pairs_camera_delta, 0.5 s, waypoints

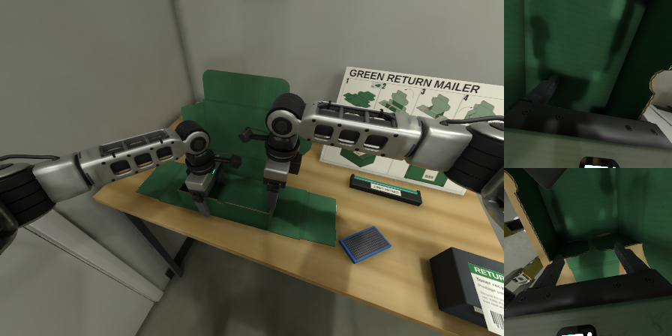R 60 48 511, 0 67 74, 27 -72 65, 93. L -109 83 584, 10 71 69, -26 69 -67, 101. Base. Head 1 47. Camera 1348, 0 -69 -73

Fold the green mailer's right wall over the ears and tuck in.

R: position x=+2 y=+4 z=+7 rotation rx=-3.8 ry=-0.5 rz=+0.4 grip=-18 | L: position x=+0 y=+7 z=+6 rotation rx=-1.9 ry=-0.8 rz=-0.1 grip=-2 | base forward=+0 left=+0 turn_left=+0.0
